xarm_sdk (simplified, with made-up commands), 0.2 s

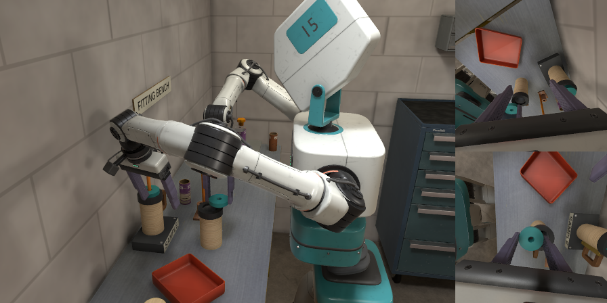R 354 -21 178, -1 1 -100, 100 -10 -1, 59. L 498 96 228, -12 -34 -93, 95 -32 0, 95. Base. Camera 161 956 748, 15 -91 -39, -99 -16 -1
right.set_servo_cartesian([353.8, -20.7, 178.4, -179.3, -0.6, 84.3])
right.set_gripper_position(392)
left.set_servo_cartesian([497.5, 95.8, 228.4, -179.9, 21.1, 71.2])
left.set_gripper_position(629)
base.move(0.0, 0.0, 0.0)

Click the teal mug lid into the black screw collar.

right.set_servo_cartesian([380.0, -31.2, 172.4, -179.8, -0.5, 84.3])
right.set_gripper_position(326)
left.set_servo_cartesian([497.3, 95.8, 228.3, -179.9, 21.1, 71.2])
base.move(-0.2, 0.0, 0.0)
